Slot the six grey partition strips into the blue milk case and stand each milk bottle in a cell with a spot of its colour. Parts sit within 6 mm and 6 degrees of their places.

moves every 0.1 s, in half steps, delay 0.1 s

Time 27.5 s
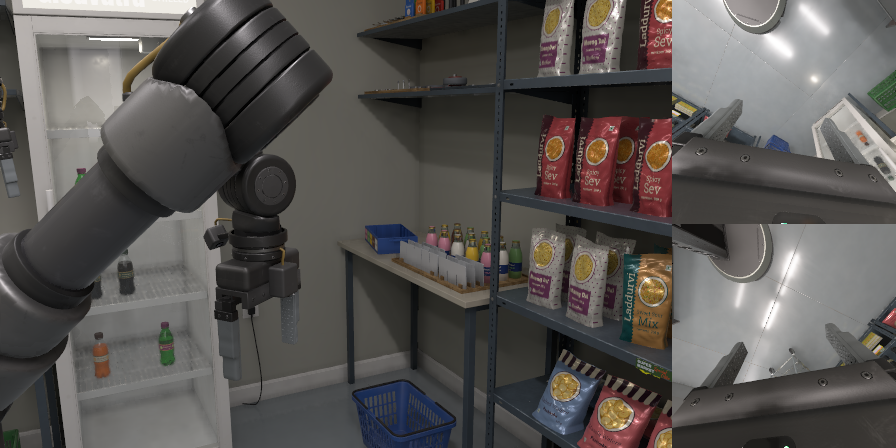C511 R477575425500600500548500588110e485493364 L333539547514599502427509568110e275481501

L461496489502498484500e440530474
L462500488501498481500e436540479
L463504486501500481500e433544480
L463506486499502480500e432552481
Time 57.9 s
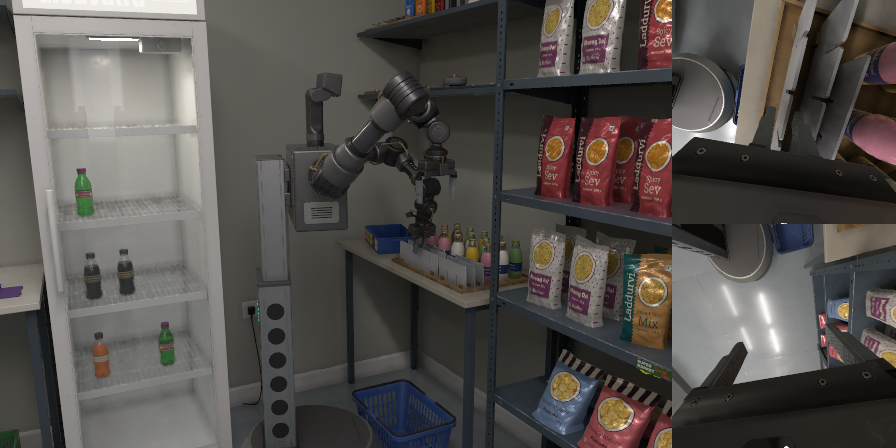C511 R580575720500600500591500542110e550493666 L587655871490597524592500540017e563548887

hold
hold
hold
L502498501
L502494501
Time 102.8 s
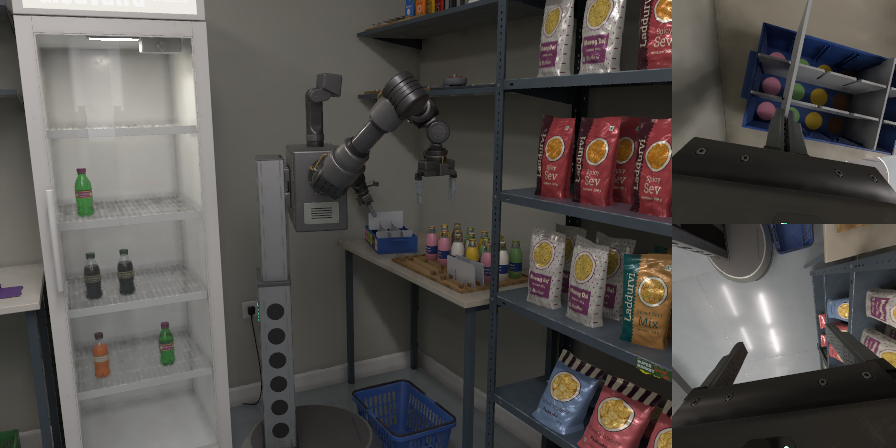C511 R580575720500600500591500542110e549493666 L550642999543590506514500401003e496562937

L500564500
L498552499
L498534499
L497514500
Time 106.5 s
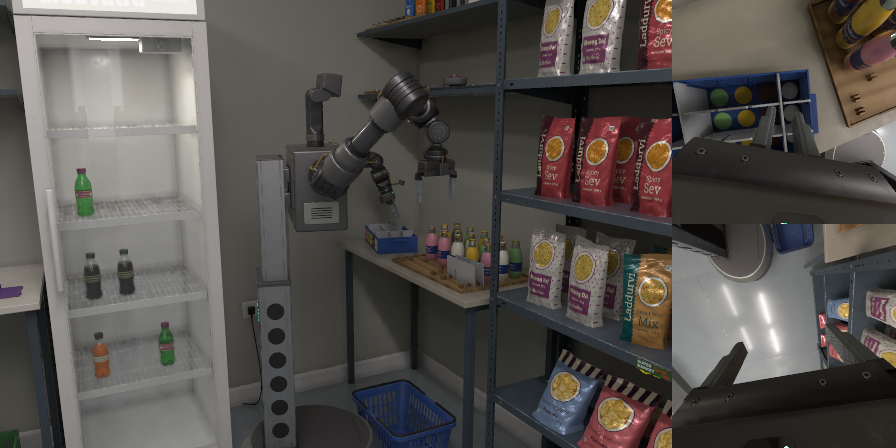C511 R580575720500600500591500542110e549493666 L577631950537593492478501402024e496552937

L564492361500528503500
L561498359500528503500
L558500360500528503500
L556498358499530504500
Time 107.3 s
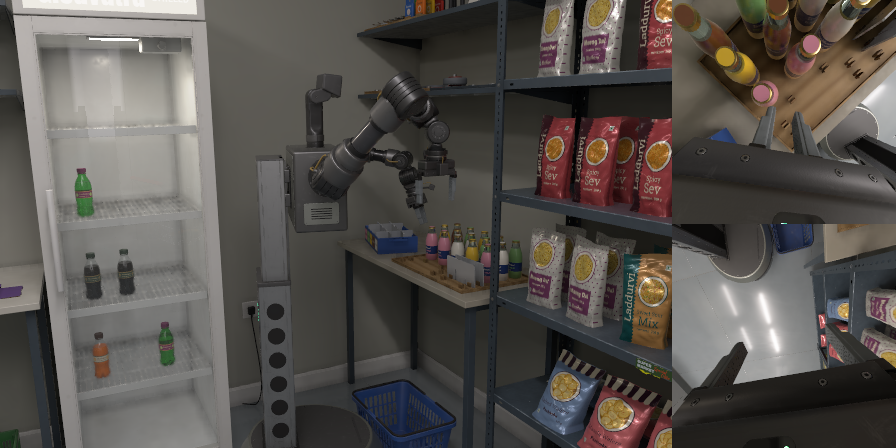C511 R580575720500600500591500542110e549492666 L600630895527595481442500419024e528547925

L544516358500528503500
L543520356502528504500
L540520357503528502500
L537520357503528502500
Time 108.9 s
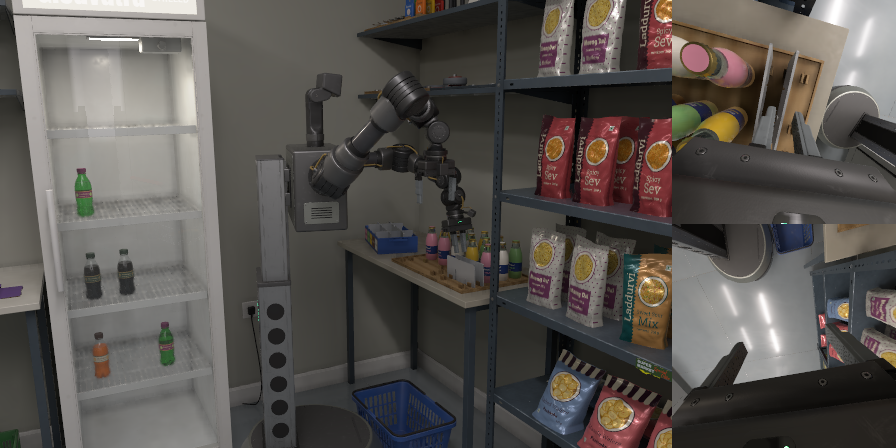C511 R580575720500600500591500542110e550492666 L621642816510597476408500460024e570553871

L500506500
L500518500
L499538502
L499558502
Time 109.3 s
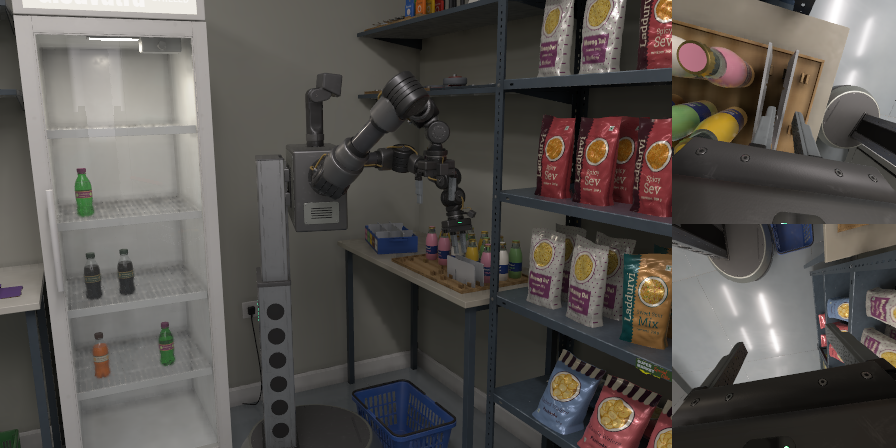C511 R580575720500600500591500542110e550492666 L621644815510597476408500460024e570556870

L500560500
L500548500
L500526500
hold
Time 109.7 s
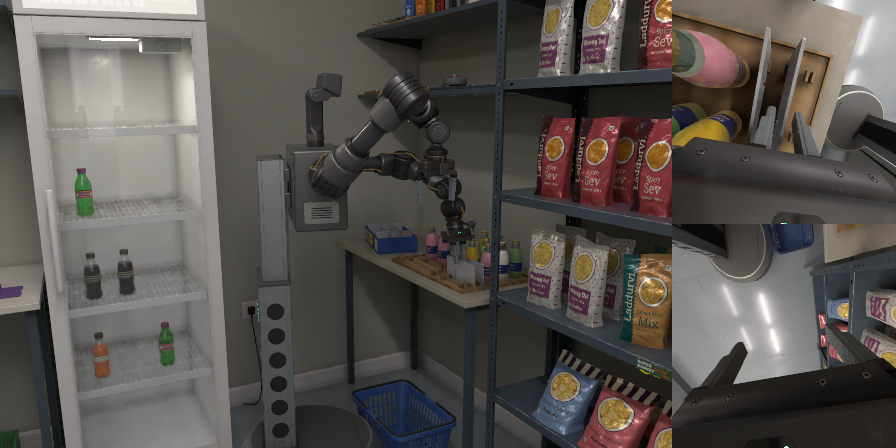C511 R580575720500600500591500542110e550493666 L621654816510597476408499460024e570562869

hold
L500500500501500498476
L500500500
hold
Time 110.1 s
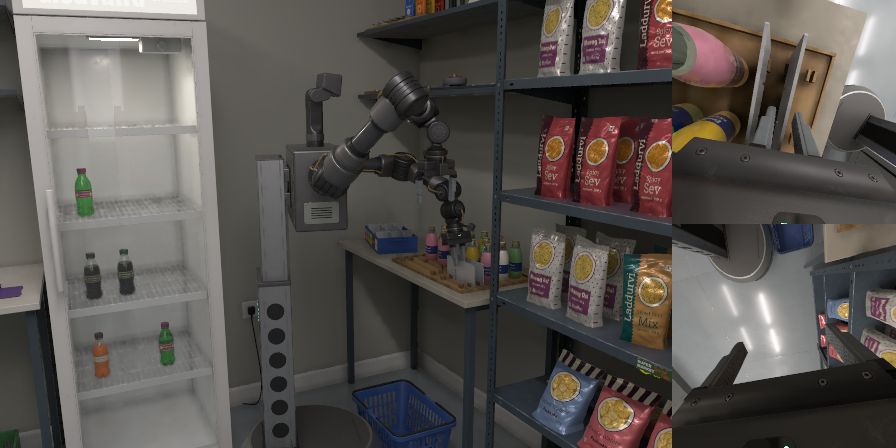C511 R580575720500600500591500542110e550493666 L621655815511597476408500460017e570562868

hold
hold
L497496500
L498492499499500502500
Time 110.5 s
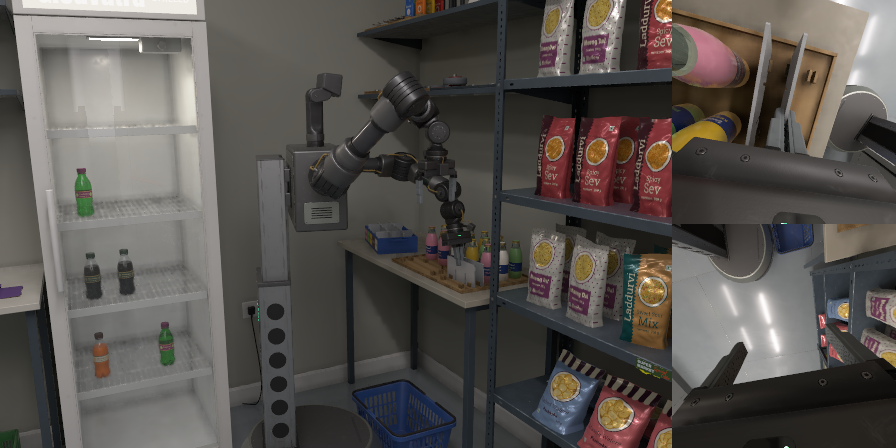C511 R580575720500600500591500542110e550493666 L621655816511597477408501460003e570562869

L498478499
L498462499
L493440510
L488424528
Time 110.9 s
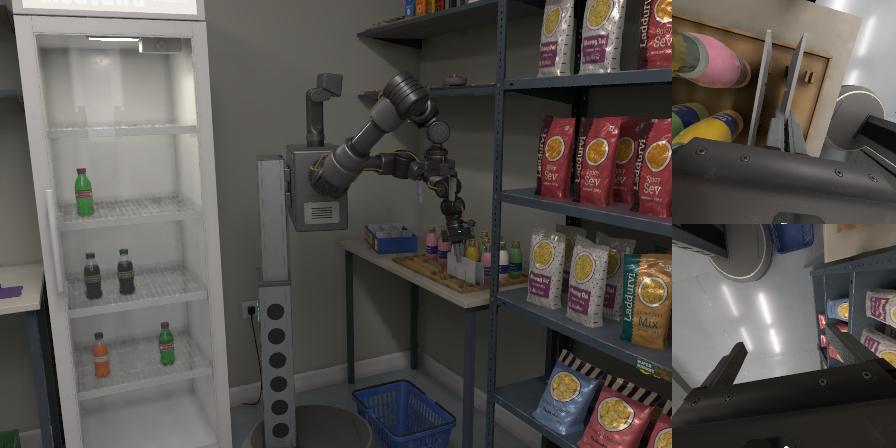C511 R580575720500600500591500542110e550492666 L620649816510597476408500460003e570558870

L481420562
L468432597
L458444625
L453456636
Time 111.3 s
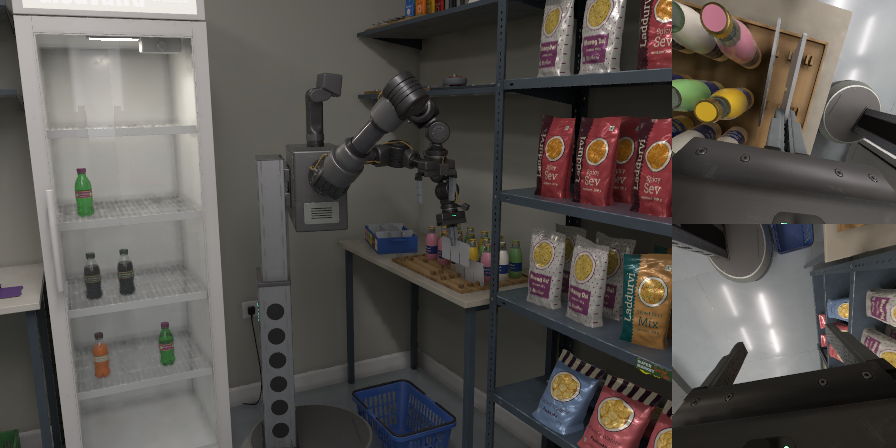C511 R580575720500600500591500542110e550493666 L615635832511597476408500460003e563548887

L455460637
L453460639e423466598
L452460637e419466590
L453460639
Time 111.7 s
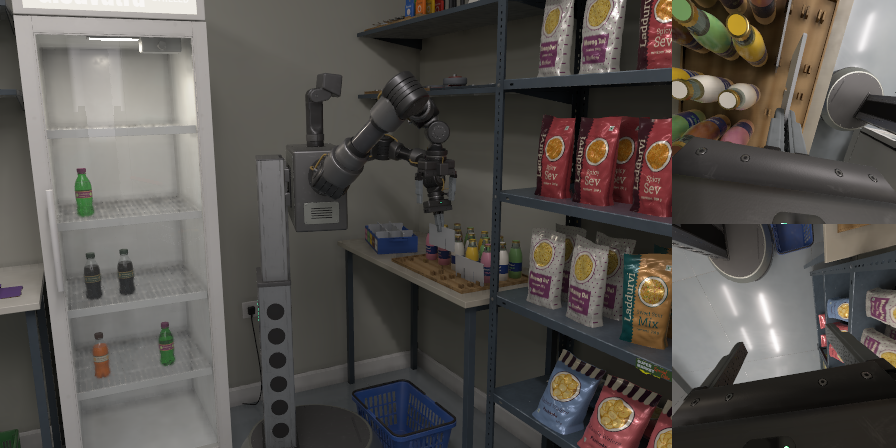C511 R580575720500600500591500542110e549493666 L606627859511596476408500460003e548542907

L453462639
L453462639
L453464639
L452468640
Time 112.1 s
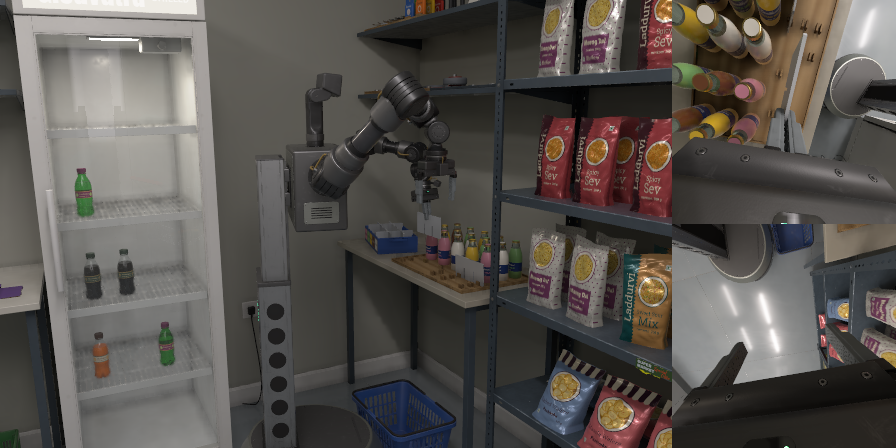C511 R580575720500600500591500542110e550493666 L597619887511596476408500460003e532538921

L453474639502488501500
L456478638502472501500
L457482636502456501500e430498534
L458486632500448500500
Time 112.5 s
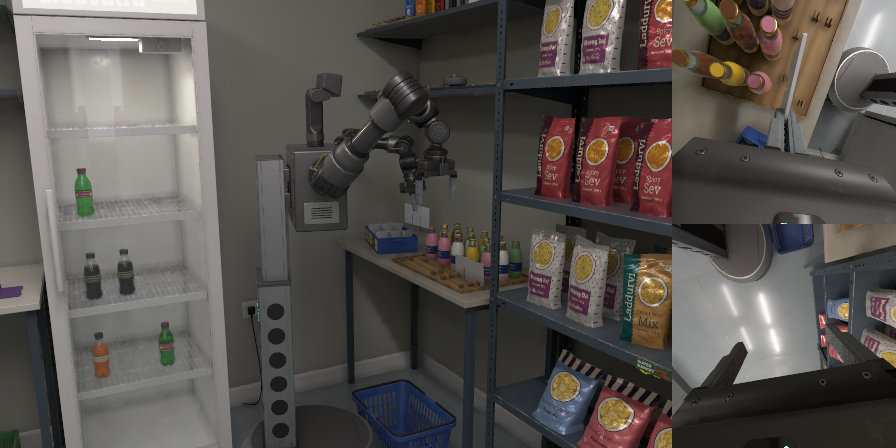C511 R580575720500600500591500542110e550493666 L588615914514597478416500446003e517538929

L460490629500442500500
L462496627500438500500
L464502624502434501500
L462510623502434501500
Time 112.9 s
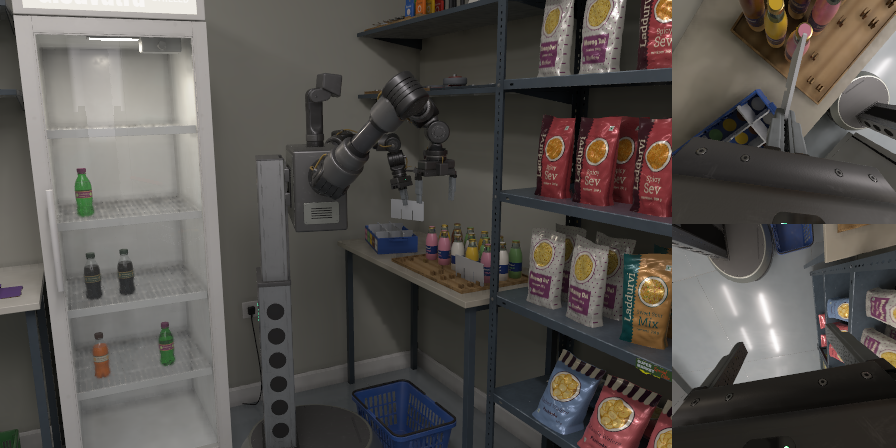C511 R580575720500600500591500542110e549493666 L580614939522596485444499417003e506540934

L462514623503434500500
L461516624503436500500
L460516629502438501500
L459518630500442500500
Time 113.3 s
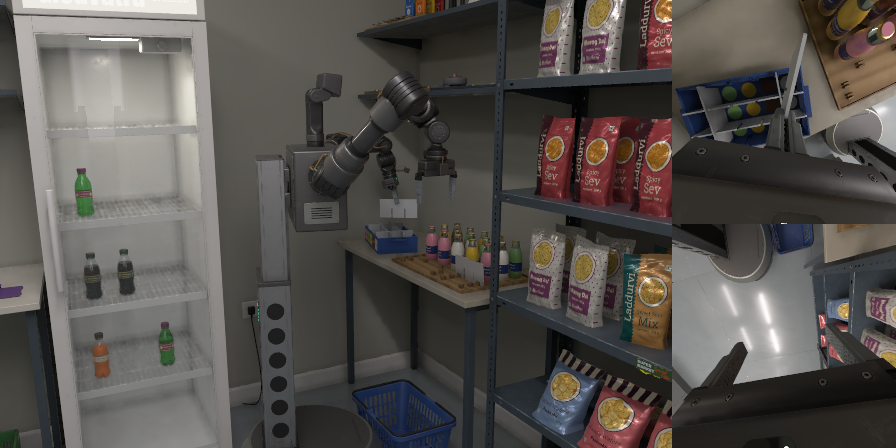C511 R580575720500600500591500542110e549493666 L572617963526597495485499401003e503544935

L462532623502450501500
L467552609503460500500
L476560579503474500500
L489554544e525528493
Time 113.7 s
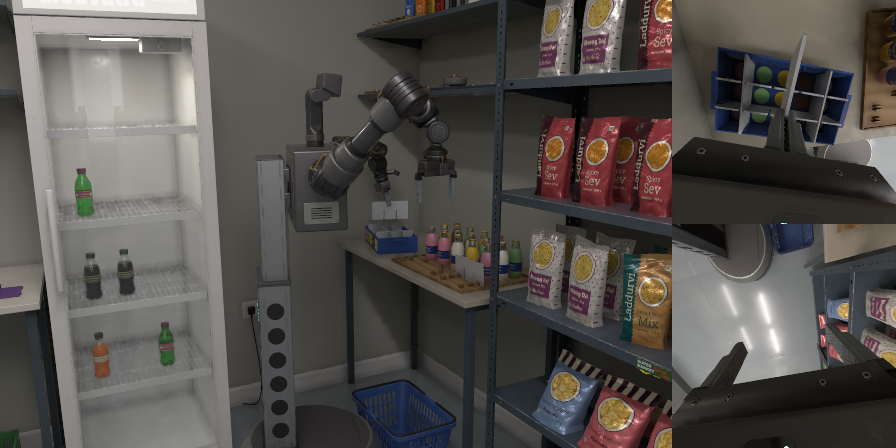C511 R580575720500600500591500542110e549493666 L565625984526597503513499401003e510549933

L498534516
L500514503502500501500
hold
hold
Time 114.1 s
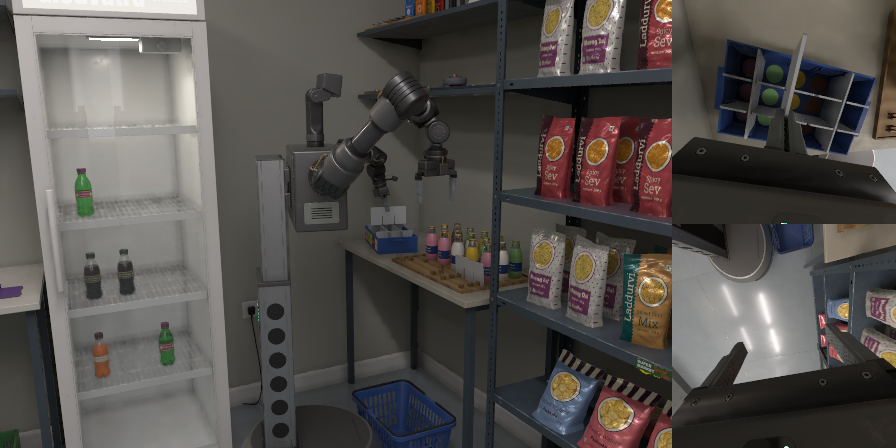C511 R580575720500600500591500542110e549493666 L565630987526597504514500401003e512551933

hold
L502510501
L502518501
L501526498
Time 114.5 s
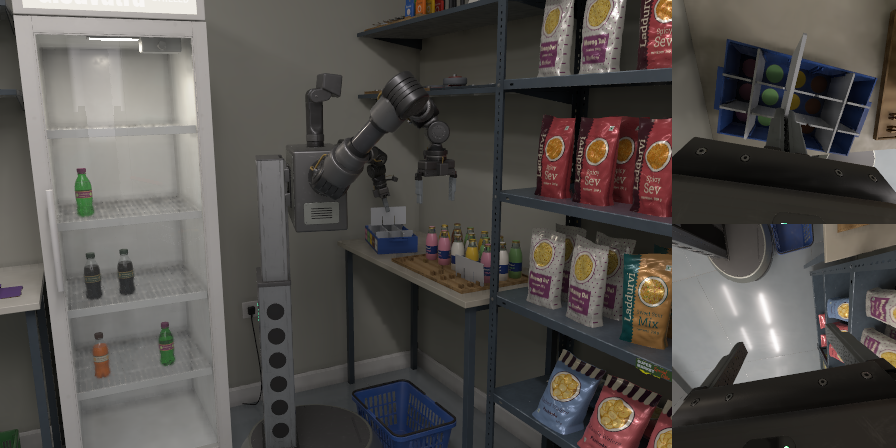C511 R580575720500600500591500542110e549493666 L565632987525597504514500401003e512552933

L501528498
L500532500
L500534500
L500546500
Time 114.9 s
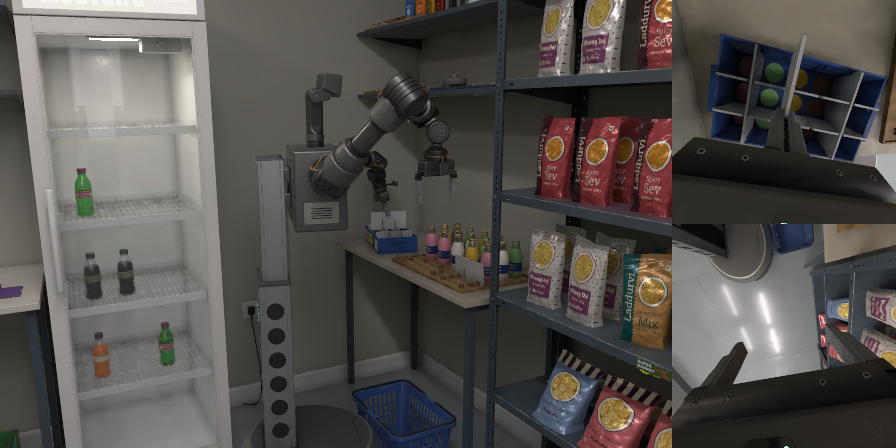C511 R580575720500600500591500542110e549493666 L565638987525597504514500401003e513556933

L500558500
L500566500
L500564500
L498550499
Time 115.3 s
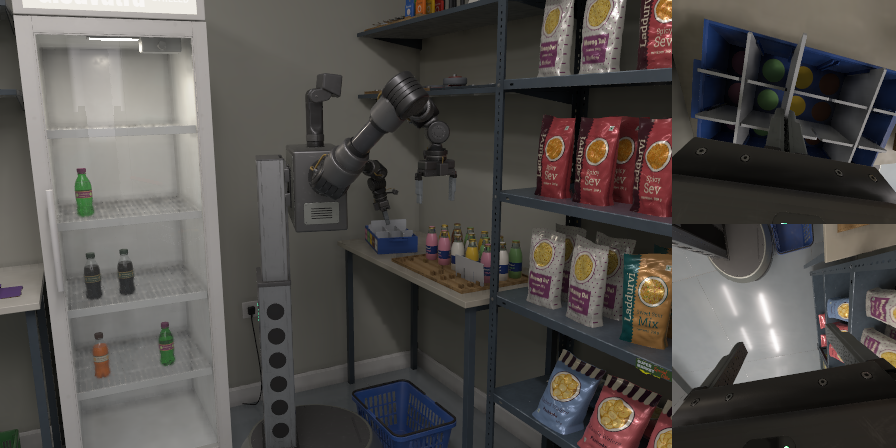C511 R580575720500600500591500542110e549493666 L565650987525597504514500401003e515563931

L500532500
L500514500
hold
hold
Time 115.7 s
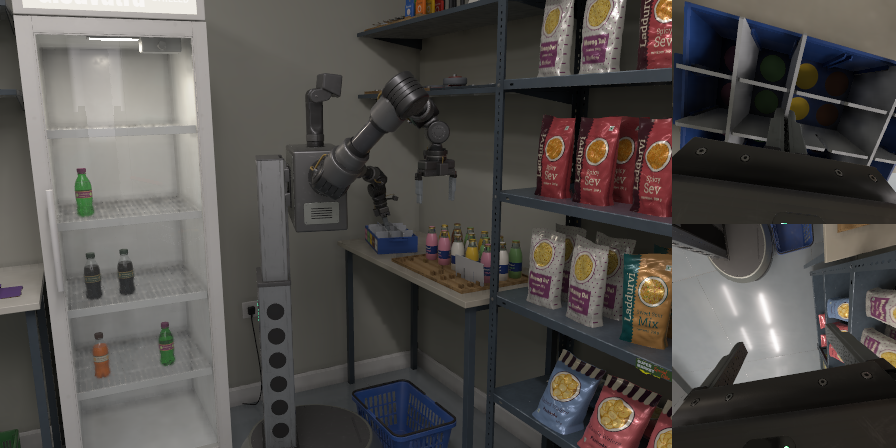C511 R580575720500600500591500542110e549493666 L565655987526597504514500401003e516567931

hold
L500500500500500500521
hold
hold
hold
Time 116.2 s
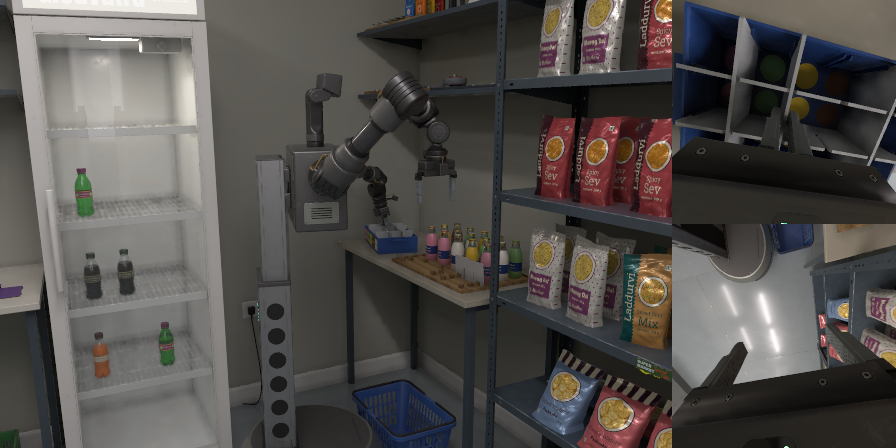C511 R580575720500600500591500542110e549493666 L565655987525597504514500401024e516567931

hold
hold
L498496499
L500482500
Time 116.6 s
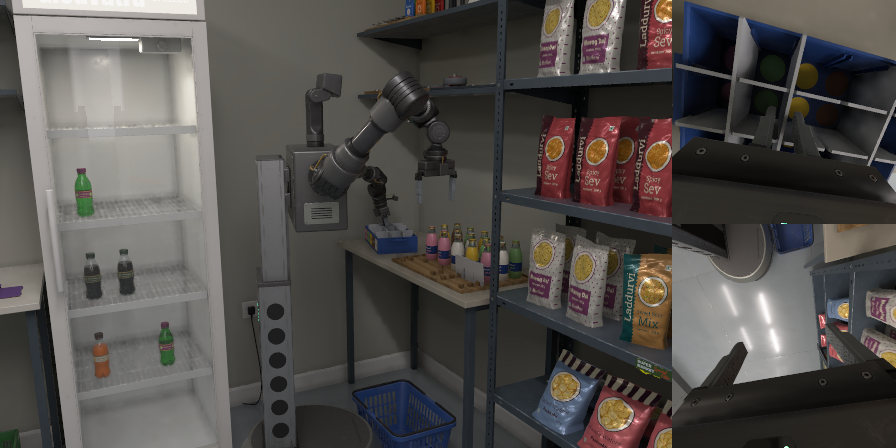C511 R580575720500600500591500542110e549493666 L565654986525597504514500401024e516566931

L502462497
L512434479499504502500
L527414455499510502500
L549420420499520504500
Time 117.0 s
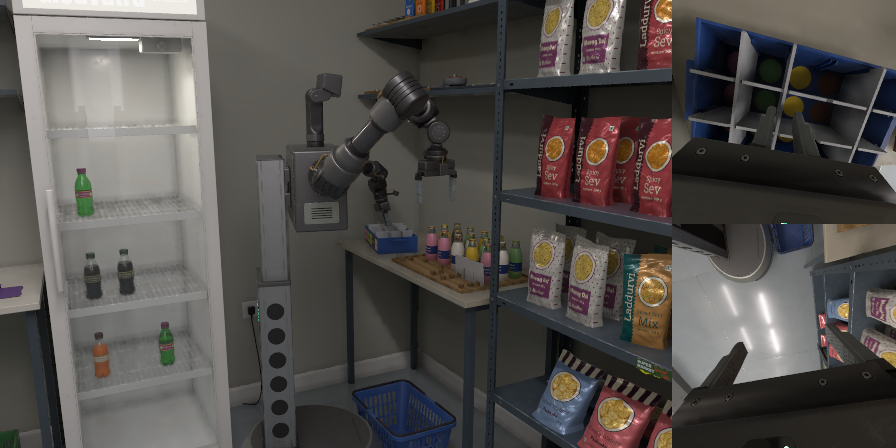C511 R580575720500600500591500542110e549493666 L568644983525597503511500401024e513558933

L566442393499526504500
L576464375500530507500
L576474368500530507500
L576480365500532507500
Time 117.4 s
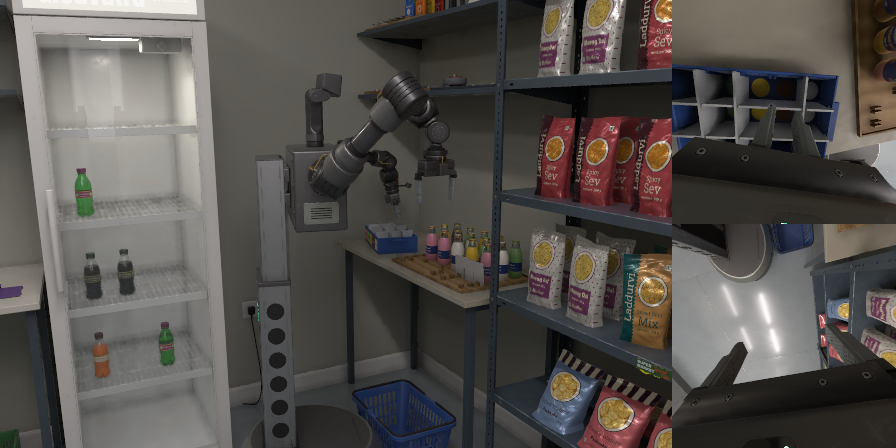C511 R580575720500600500591500542110e549493666 L581634960521598499492501400024e514550932

L570482366500532507500
L569480365501532506500
L567478361501530506500
L564480361501530506500e569476458
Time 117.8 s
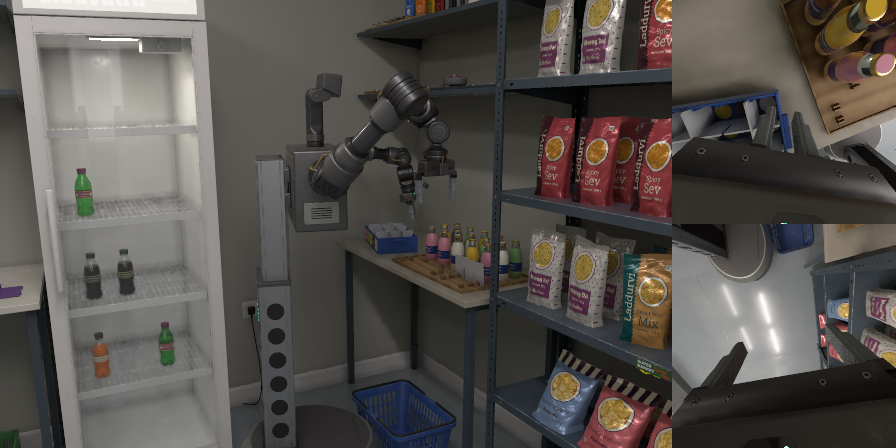C511 R580575720500600500591500542110e549493666 L595631934517598496472501404024e524547927

L562482360501532506500
L559486361501532506500
L556492358501532506500
L553498356503532507500
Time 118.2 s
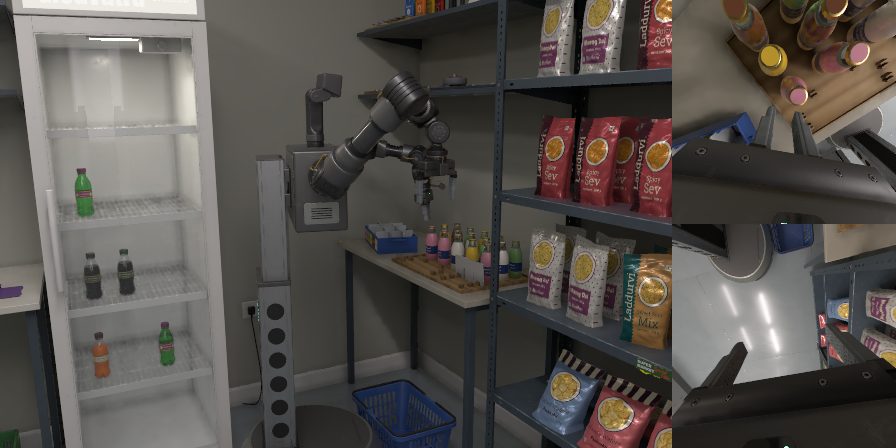C511 R580575720500600500591500542110e549493666 L606628907512599494452500412024e539544916

L551500355504532505500
L550500357504532505500
L546500356504532505500
L543500356504532505500
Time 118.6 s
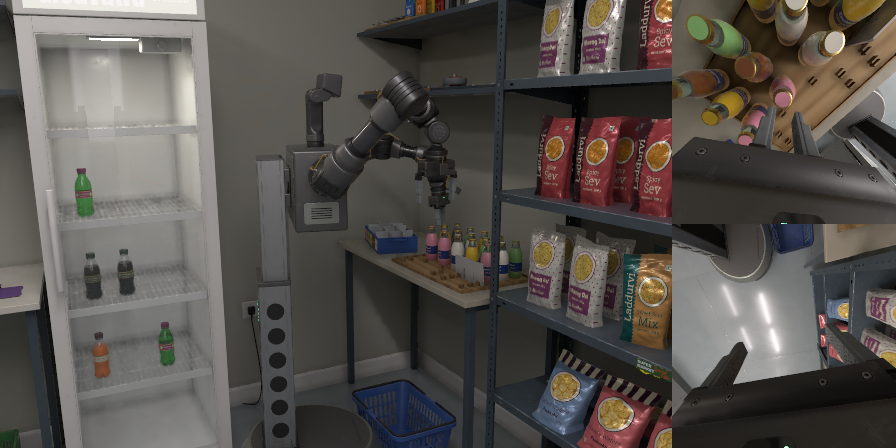C511 R580575720500600500591500542110e549493666 L616628878507600495434500425024e555543899

L541500355504530505500
L540500354503530502500
L537500355503530502500
L532504354505532503500
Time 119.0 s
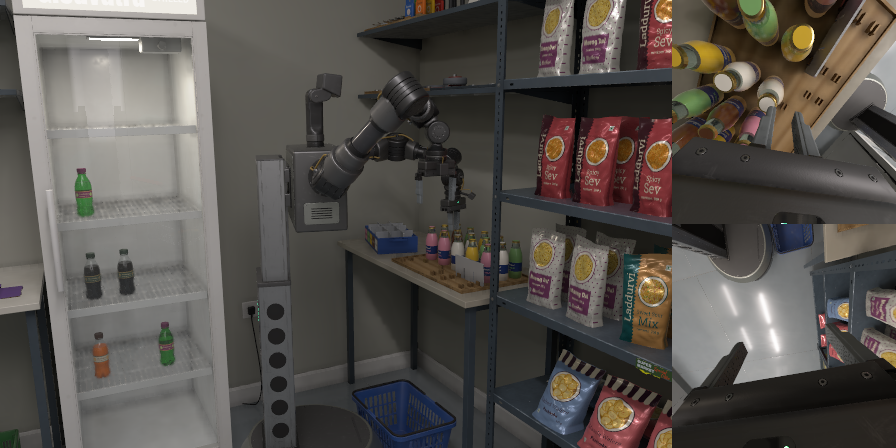C511 R580575720500600500591500542110e549493666 L624628850503600496420500440024e568543876

L530512357505532503500
L525536371505528503500
L521558395504522501500
L514558429503514500500
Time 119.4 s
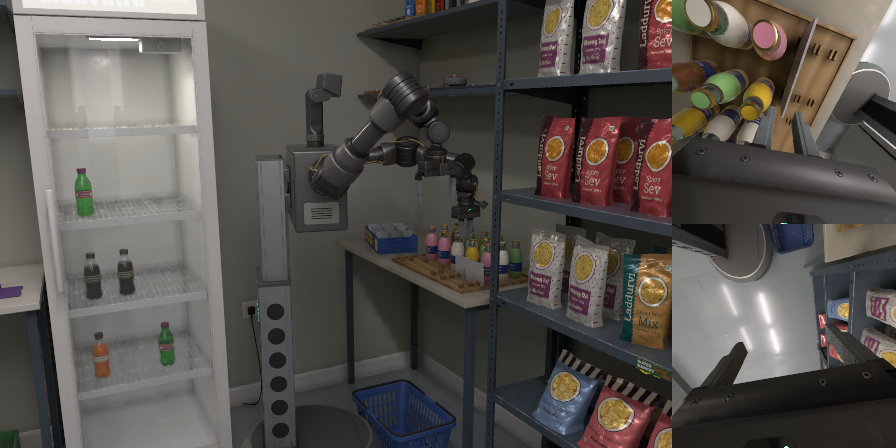C511 R580575719500600500591500542110e549493666 L629634824500600499410500457024e574548847

L509544460501508498500
L503522485
hold
L499500502500500500500
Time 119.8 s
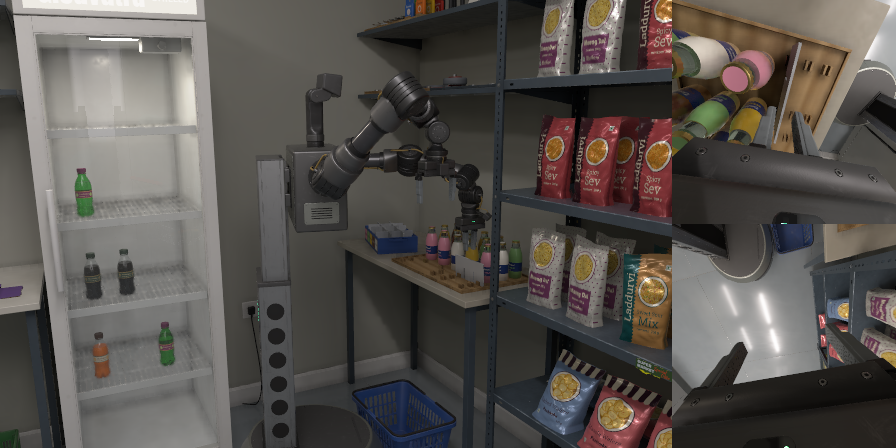C511 R580575720500600500591500542110e549493666 L630640819500600500408500460024e574553839

hold
L500500500
hold
L500506500
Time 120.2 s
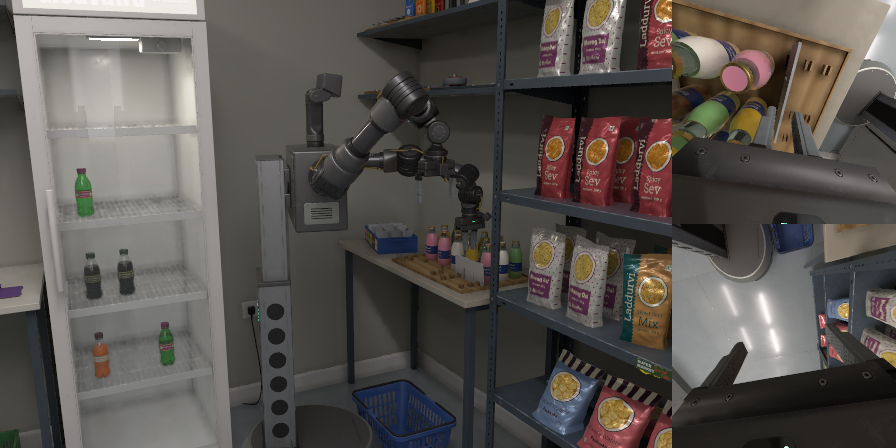C511 R580575720500600500591500542110e549493666 L630640819500600500408500460024e574553839

L500516500
L498536499
L501554498
L501560498
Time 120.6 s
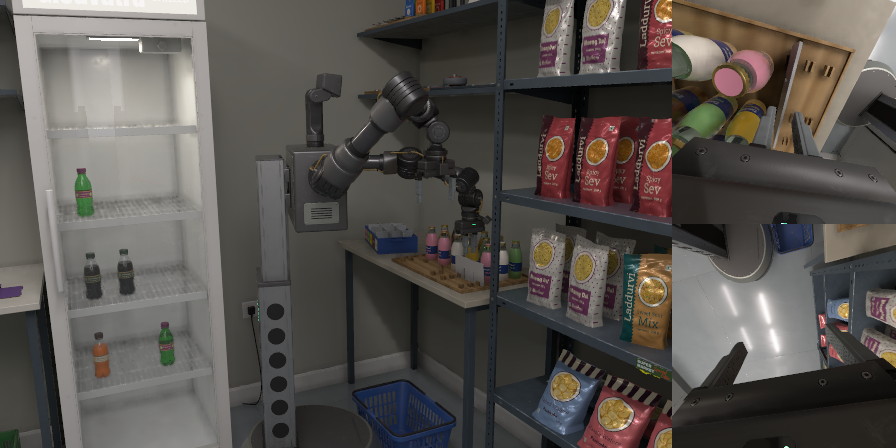C511 R580575720500600500591500542110e549493666 L630646818500600500408500460024e574558837

L501550498
L498530499
hold
L499502502
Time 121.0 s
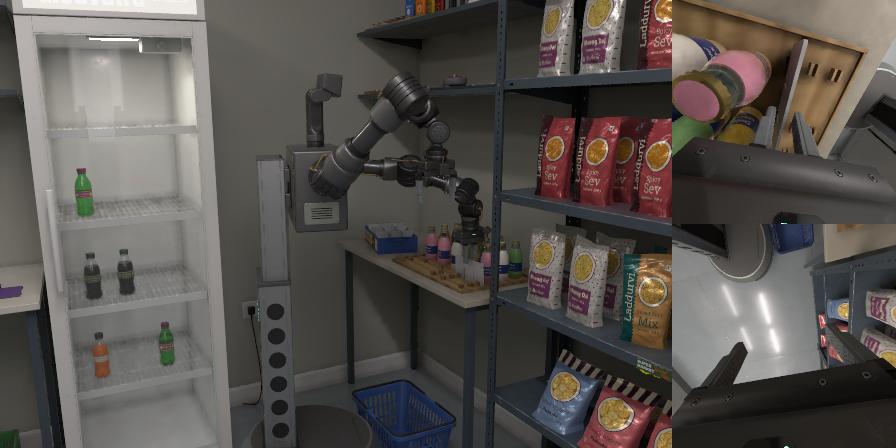C511 R580575720500600500591500542110e549493666 L630654818500600500408500460024e573563835

hold
hold
L502500501500500500476
hold
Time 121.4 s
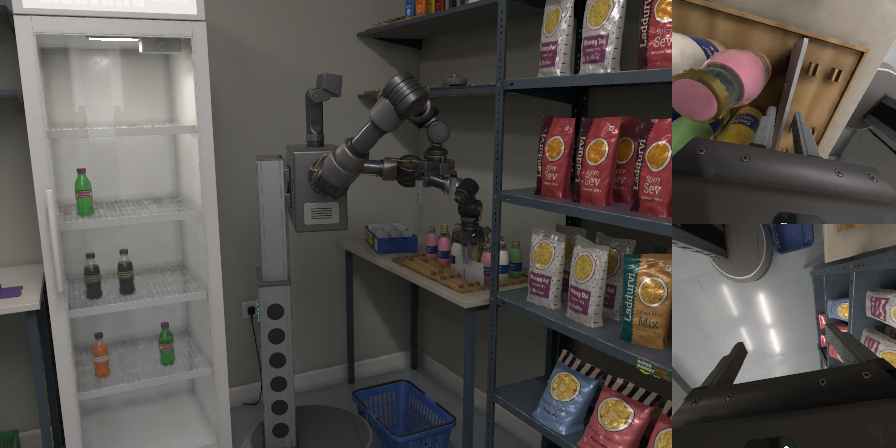C511 R580575720500600500591500542110e549493666 L630654818500600500408500460021e573563835

hold
hold
L498498499
L498494499
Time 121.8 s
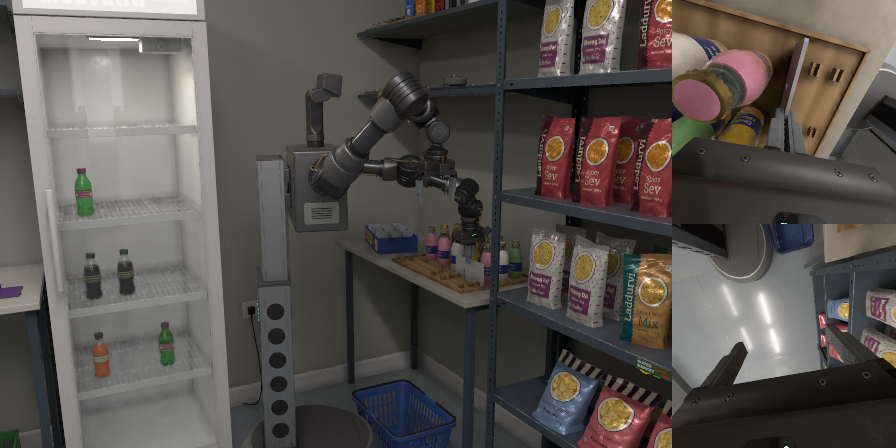C511 R580575720500600500591500542110e549493666 L630654818500600500408500460003e573563835

L498486499
L497470500
L495454504
L486434517
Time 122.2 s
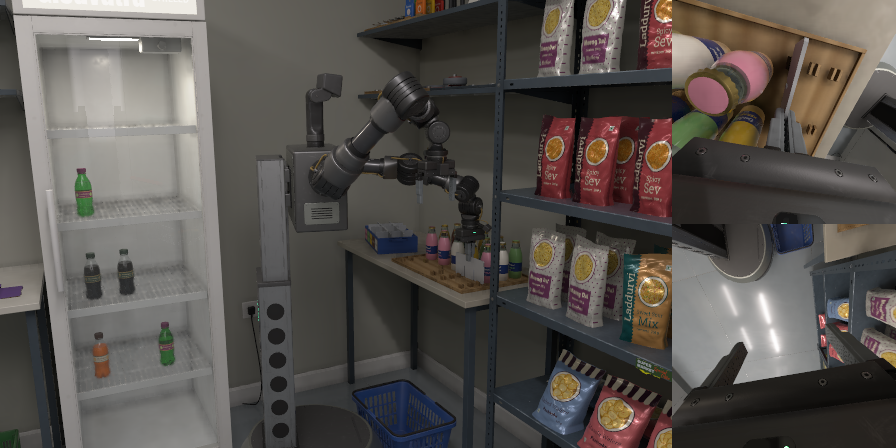C511 R580575720500600500591500542110e549493666 L630649818500600500408500460003e574559837

L475422536
L453424570
L432438599
L421456623e460448670
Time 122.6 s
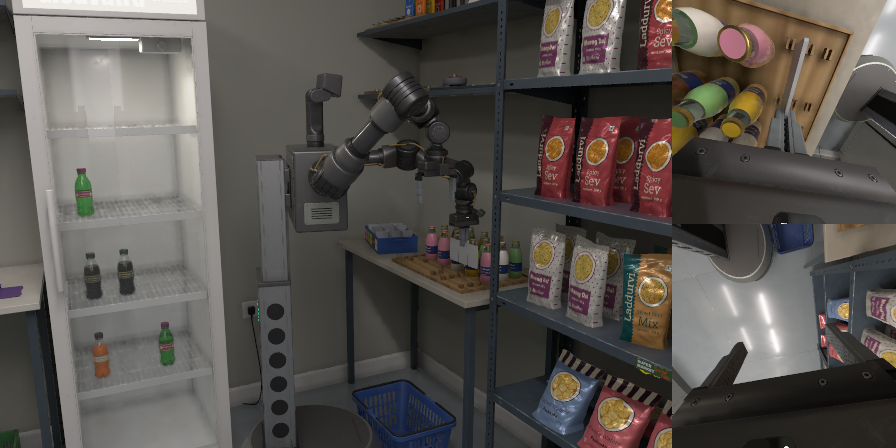C511 R580575720500600500591500542110e549493666 L622635830501600500408501460003e572546861

L418472630e448458657
L420480634
L421482635
L427480634
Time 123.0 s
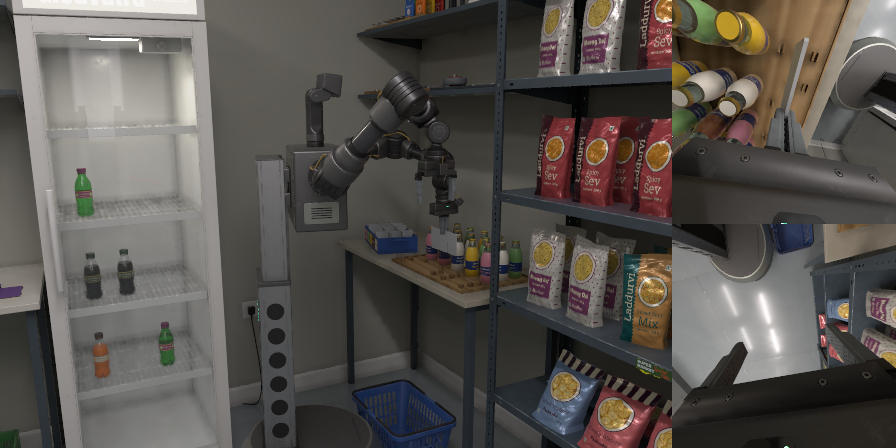C511 R580575720500600500591500542110e549493666 L607630856501600500408501460003e560539890

L429480636
L431480640
L434480642
L439480641500494500500
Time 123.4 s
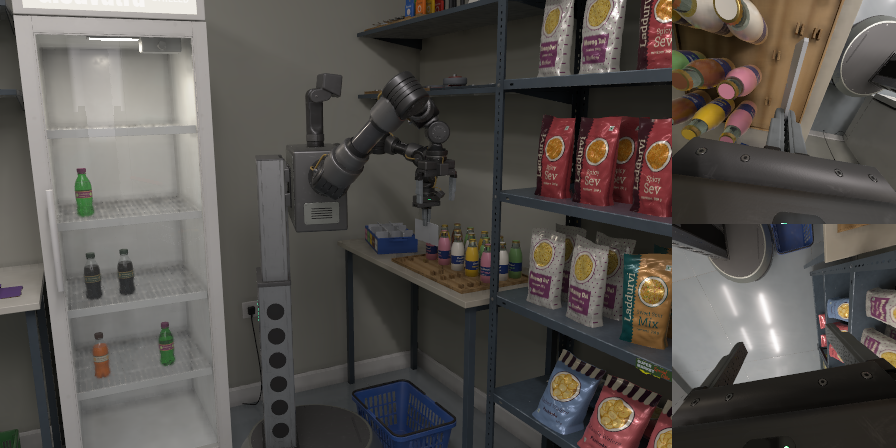C511 R580575720500600500591500542110e549493666 L593626883500600500408500460003e543537911

L442480640500484500500
L449480635502468501500e417496559
L451482632502452501500e426494546
L458482625502440501500e437488534
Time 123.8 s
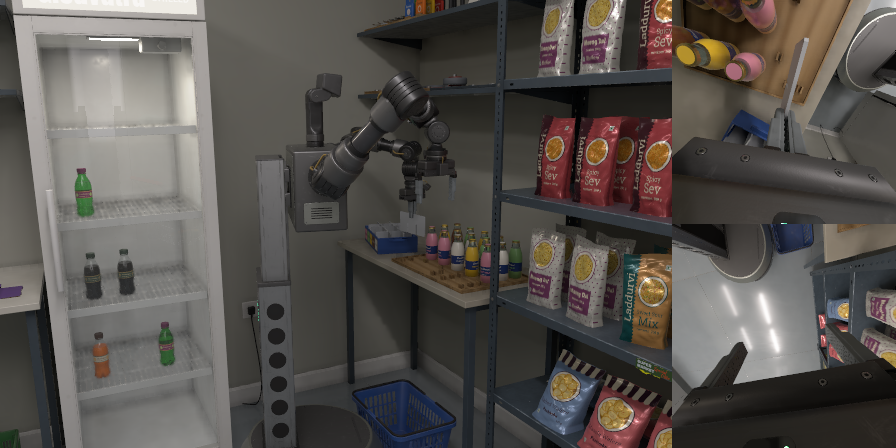C511 R580575720500600500591500542110e549493666 L583622910500600500418500443003e526536924

L462484620500434500500e447492526
L468482615500430500500
L468484615500430500500
L471484614502430501500
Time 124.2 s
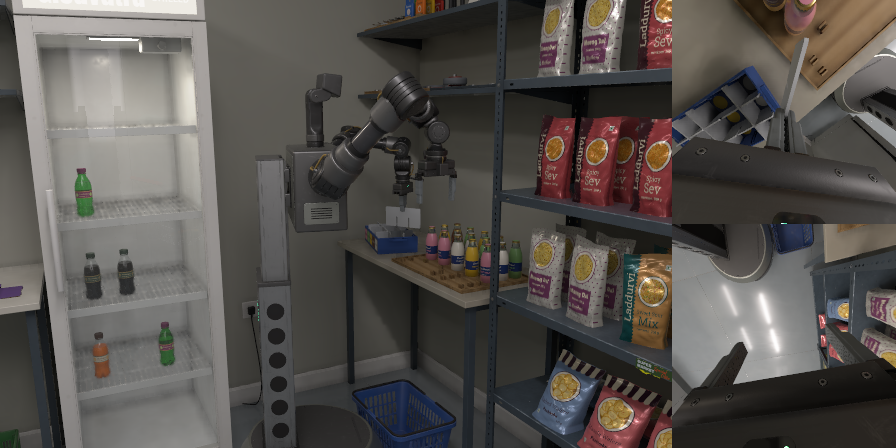C511 R580575720500600500591500542110e549493666 L576619933500600499452499412003e517536929

L471486617502432501500
L475492622502434501500
L477502623502438501500
L480528618503448500500
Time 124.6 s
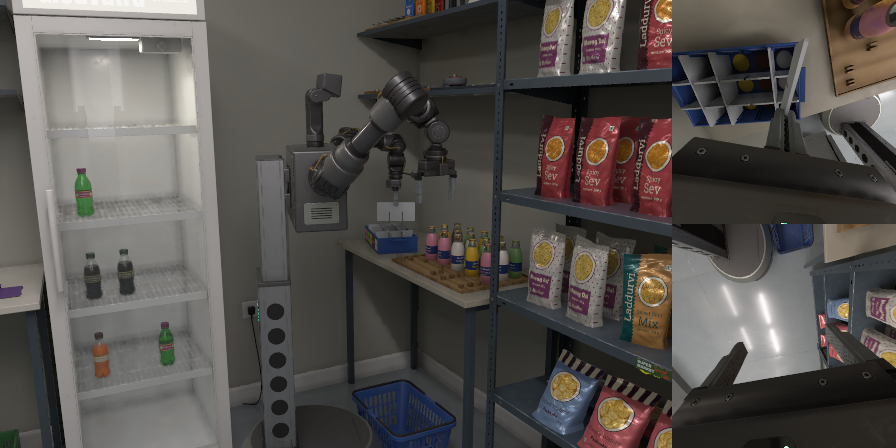C511 R580575720500600500591500542110e549493666 L570617956500600499495499400003e518538929

L484552602503460500500
L490560569502478501500
L499548533502490501500
L501528508
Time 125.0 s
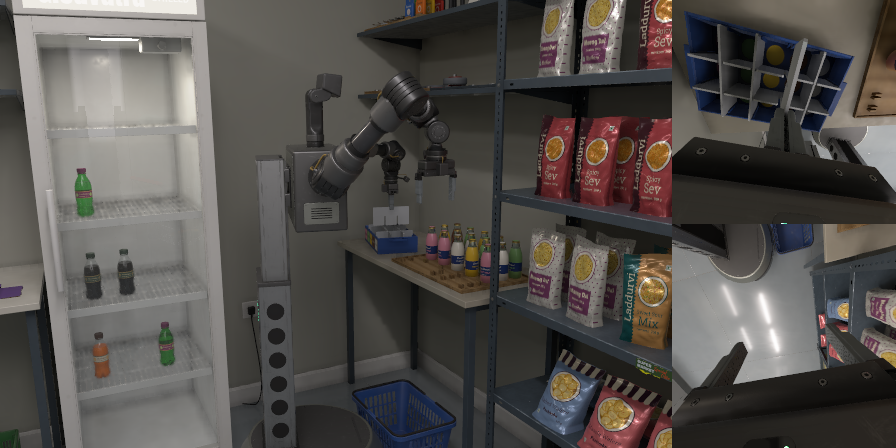C511 R580575720500600500591500542110e549493666 L568627971500600499514499401003e528548925

hold
hold
hold
hold
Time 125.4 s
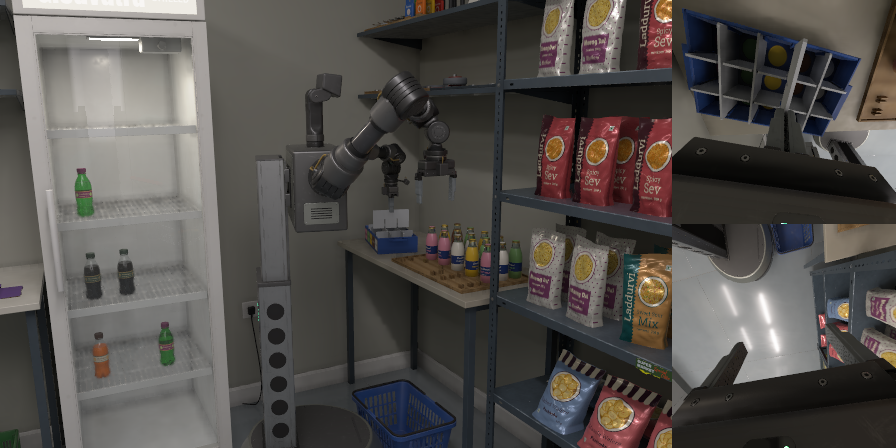C511 R580575720500600500591500542110e549493666 L568628971500600500514500401003e528548925

L503508500
L503516500
L503524500501500498500
L500528500
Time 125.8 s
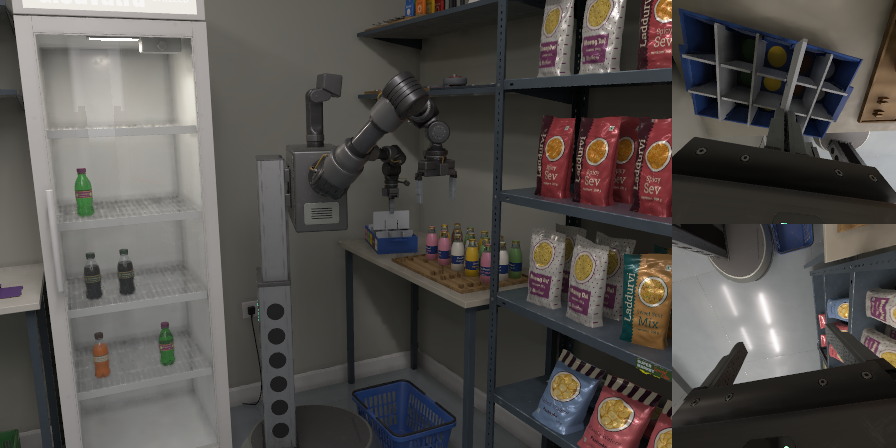C511 R580575720500600500591500542110e549493666 L568631971500600500514500401003e529550925

L500530500
L500532500
L503542500
L501554498
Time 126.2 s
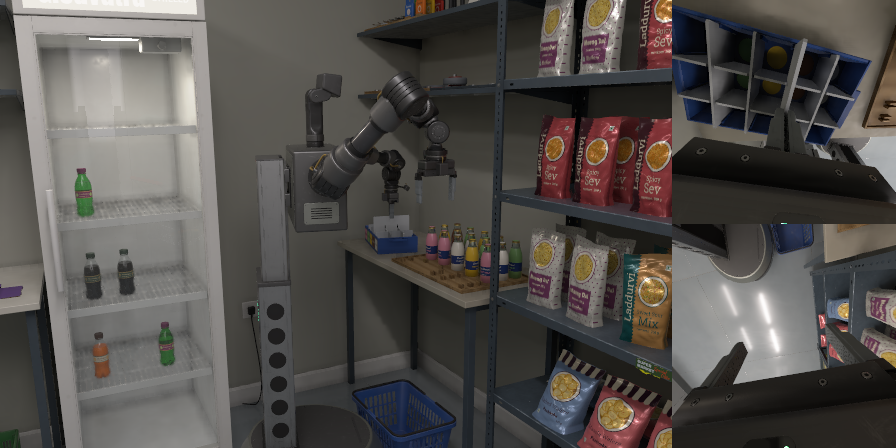C511 R580575720500600500591500542110e549493666 L568638971500600500514500401003e528554925

L501562498
L499560502
L499548502
L500532500
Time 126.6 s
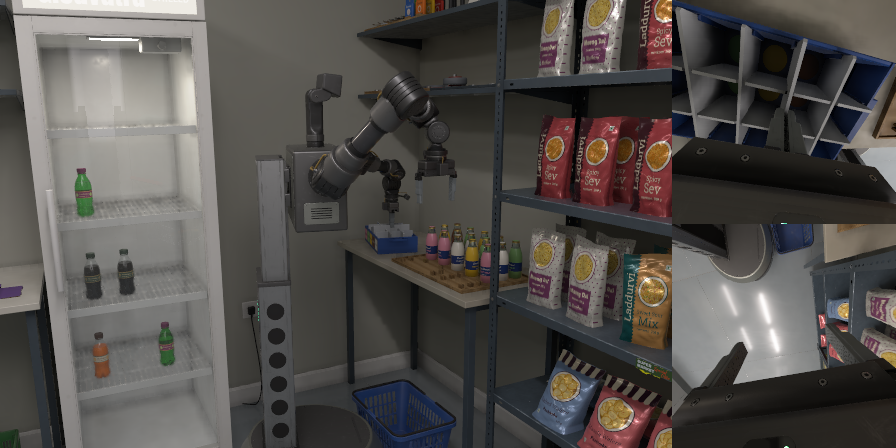C511 R580575720500600500591500542110e549493666 L568650971500600500514500401003e530562924

hold
hold
L498498499
hold
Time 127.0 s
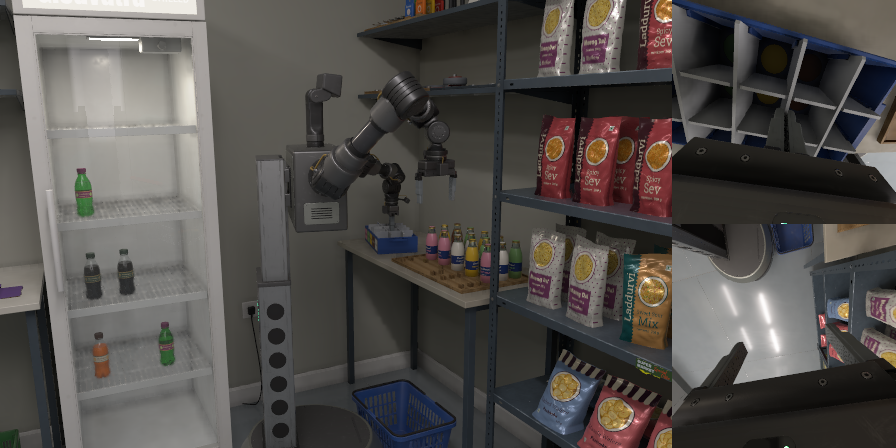C511 R580575720500600500591500542110e549493666 L568651971500600500514500401003e530563923

hold
L500500500500500500540
L500500500500500500540
L500500500500500500540
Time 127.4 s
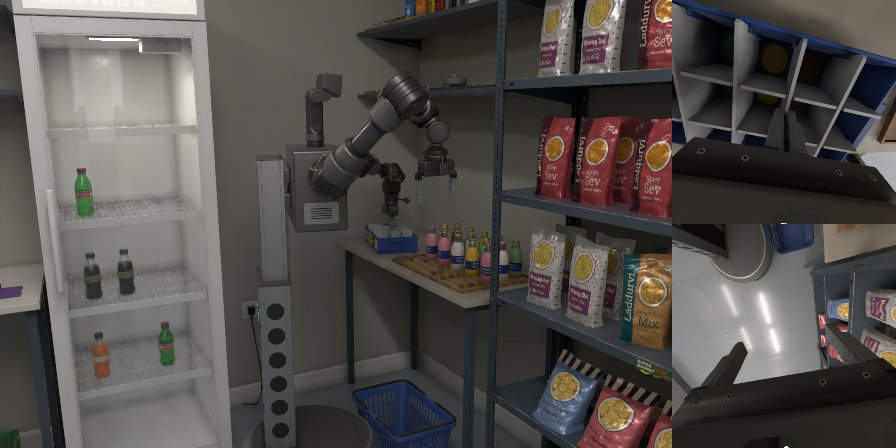C511 R580575720500600500591500542110e549493666 L568652971500600500514500401018e530563923

L500500500500500500534
hold
hold
hold
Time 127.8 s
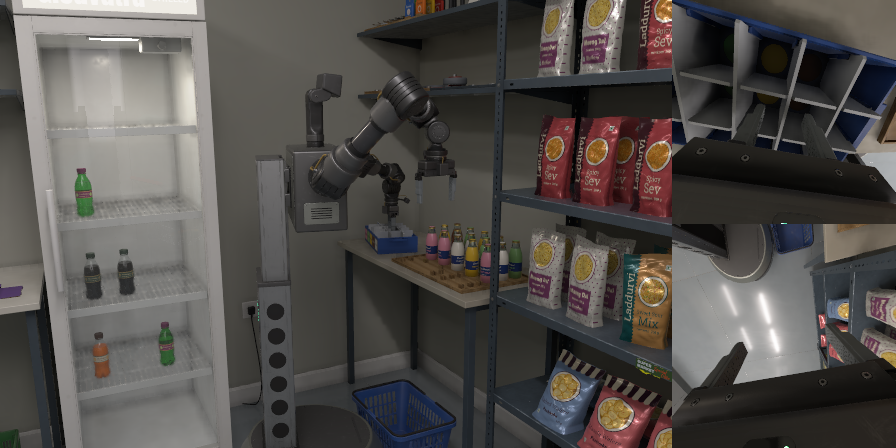C511 R580575720500600500591500542110e549493666 L568652971500600500514500401052e531563923

hold
L500490500
L500474500
L510450493500500497500
L531422480501500491500
L559416458501500481500
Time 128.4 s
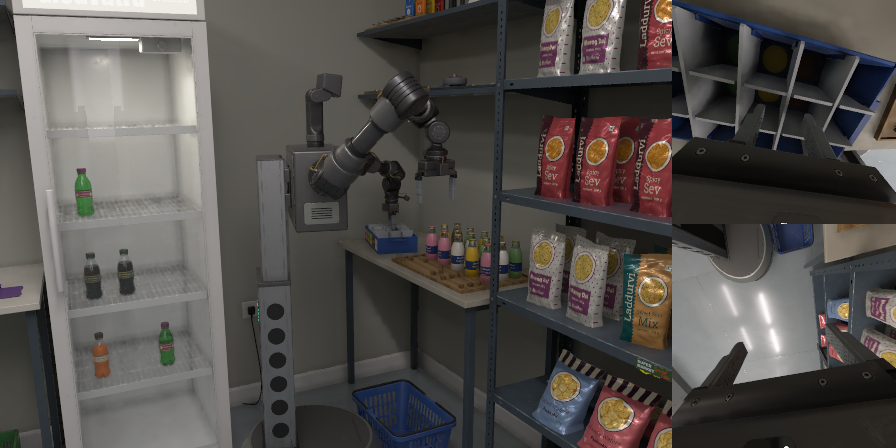C511 R580575720500600500591500542110e549493666 L570645971502600500514500401052e528557925

L588426435504500471500e438440532
L603448414505500465500e436466531
L609462398506500460500e442490527
L601470388506498457500e451506521
